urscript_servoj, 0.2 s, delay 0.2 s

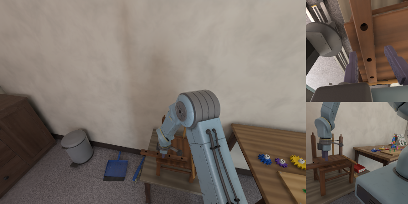R joints -28 40 3 117 -10 27 -64, 452 225 803, -1 0 -100, 100 -1 -1, 46. Torso joints 482. Camera 27 202 1488, 81 17 -57, 20 -98 0
servoj([-0.4835, 0.7034, 0.0457, 2.0381, -0.1777, 0.4702, -1.1124])
rq_move(90)
set_torso([0.482])

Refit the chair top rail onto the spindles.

servoj([-0.4817, 0.7878, 0.0415, 2.0168, -0.1690, 0.3949, -1.0880])
